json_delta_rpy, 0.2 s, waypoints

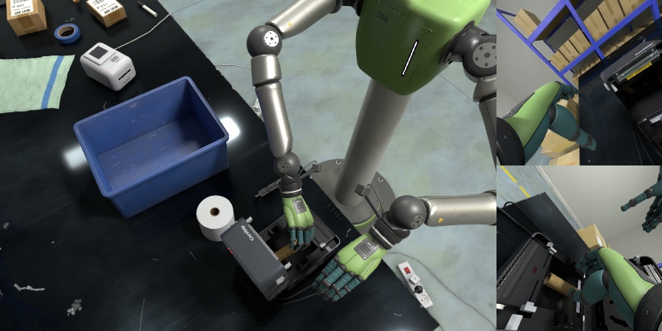R 610 141 122, 34 11 -93, 22 96 19, 43, tips 15 18 124, 21 76 125, 4 76 125, -12 77 122, -27 79 109. L 674 305 296, 37 -4 -93, -92 8 -37, 96, tips 15 12 123, 21 -105 124, 4 -106 126, -13 -106 122, -28 -105 102. Camera 985 386 1225, -34 -40 -85, -74 68 -3

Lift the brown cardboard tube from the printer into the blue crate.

{"right": {"position": {"x": 0.6, "y": 0.1, "z": -4.0}, "rotation": {"roll": 0.9, "pitch": -0.2, "yaw": -0.3}, "grip": 0.46, "thumb": {"thumb_x": 0.3, "thumb_y": -0.6, "thumb_z": -0.1}, "index": {"index_x": 0.0, "index_y": 0.1, "index_z": -0.4}, "middle": {"middle_x": 0.0, "middle_y": -0.4, "middle_z": 0.0}, "ring": {"ring_x": 0.0, "ring_y": 0.6, "ring_z": 0.0}, "little": {"little_x": 0.0, "little_y": 0.6, "little_z": 0.0}}, "left": {"position": {"x": -0.1, "y": 0.0, "z": -0.1}, "thumb": {"thumb_x": -0.1, "thumb_y": -0.2, "thumb_z": 0.3}, "index": {"index_x": -0.1, "index_y": 0.4, "index_z": 0.3}, "middle": {"middle_x": 0.1, "middle_y": 0.5, "middle_z": -0.1}, "ring": {"ring_x": 0.1, "ring_y": -0.1, "ring_z": 0.0}, "little": {"little_x": 0.2, "little_y": 0.3, "little_z": 0.2}}}
